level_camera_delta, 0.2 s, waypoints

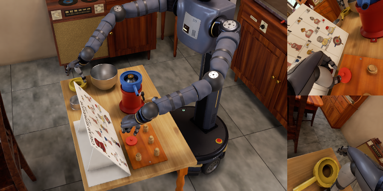R -397 1156 1491, 0 100 0, -82 0 57, 96, tips 15 -20 118, 21 113 119, 4 115 120, -12 117 116, -28 113 96. L -63 1145 1050, 1 100 0, 91 0 -42, 11, tips 15 -29 124, 15 -65 125, 6 -44 74, -10 -40 66, -21 -39 59. Base. Camera 1228, 0 66 75, 100 0 0

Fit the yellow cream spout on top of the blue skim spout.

R500500500500500500500t500497500i500503499m500501500r500500500l500500500 L500500500500500500499t500500500i500500500m500500500r500500501l501500500 B500500500
